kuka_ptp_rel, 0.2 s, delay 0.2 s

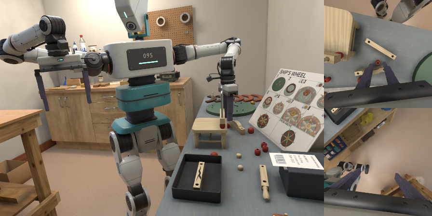R joints 27 106 -5 127 -65 99 -146, 285 -389 246, 0 0 -100, 0 -100 0, 128. L joints 102 68 -115 124 -94 76 -59, 363 295 57, 0 0 -100, -91 41 0, 39. Torso joints 363. Base. Camera 1090 -437 392, -86 44 -25, 48 87 -9

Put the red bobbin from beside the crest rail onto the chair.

R: PTP_REL {A1 -0.08, A2 -0.01, A3 0.08, A4 -0.03, A5 0.00, A6 0.01, A7 -0.01}
L: PTP_REL {A1 -0.85, A2 -0.22, A3 -0.30, A4 -0.34, A5 -0.78, A6 -0.79, A7 0.05}
